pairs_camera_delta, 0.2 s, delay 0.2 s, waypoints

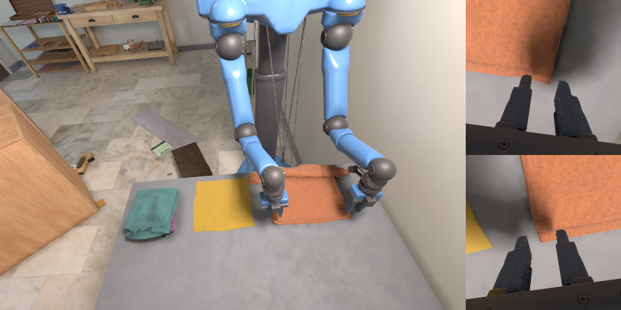R 161 227 844, 15 70 70, 99 -15 -6, 32. L 465 206 838, -2 72 70, 100 -3 6, 30. Base. Camera 1643, -6 -68 -73

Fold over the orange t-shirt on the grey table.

R: position x=+1 y=+5 z=+6 rotation rx=-0.3 ry=-0.4 rz=-0.2 | L: position x=+0 y=+5 z=+6 rotation rx=+0.2 ry=+0.4 rz=-0.2 | base forward=+0 left=+0 turn_left=+0.0
